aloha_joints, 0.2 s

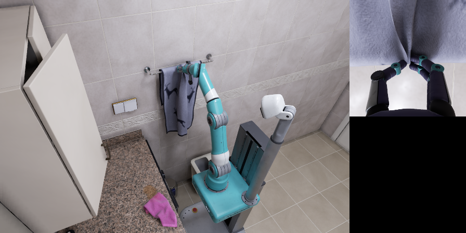R joints 89 12 49 -18 64 -106, 66 -509 1439, 0 -91 -42, 100 0 0, 4, tips 0 -9 116, 10 10 119, -10 9 119. Torso joints 581. Camera 585 581 2155, -29 -67 -68, -92 39 0
[1.551, 0.209, 0.847, -0.320, 1.109, -1.854, 0.04, 0.000, -0.009, 0.116, 0.010, 0.010, 0.119, -0.010, 0.009, 0.119, 0.581]

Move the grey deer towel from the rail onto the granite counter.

[1.552, 0.227, 0.832, -0.325, 1.113, -1.854, 0.00, 0.000, 0.011, 0.105, 0.010, -0.010, 0.111, -0.010, -0.011, 0.111, 0.581]
